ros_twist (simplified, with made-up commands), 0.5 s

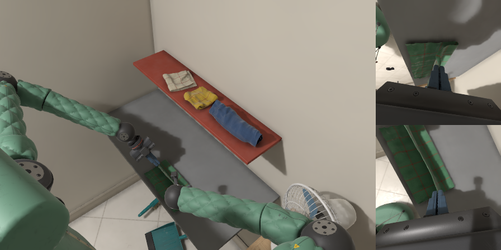R 551 187 74, 37 33 -87, 93 -20 32, 2. L 547 411 71, 37 -54 -75, 92 9 39, 2. Base. Camera 208 -330 1164, 39 57 -72, 82 -57 0

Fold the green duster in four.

right_twist: {linear: {x: -0.049, y: -0.004, z: -0.039}, angular: {x: 0.00, y: -0.13, z: 0.00}}
right_gripper: {position: 0.000}
left_twist: {linear: {x: -0.048, y: -0.002, z: -0.035}, angular: {x: 0.01, y: -0.11, z: 0.00}}
left_gripper: {position: 0.003}
cmd_vel: {linear: {x: 0.000, y: 0.000}, angular: {z: 0.000}}
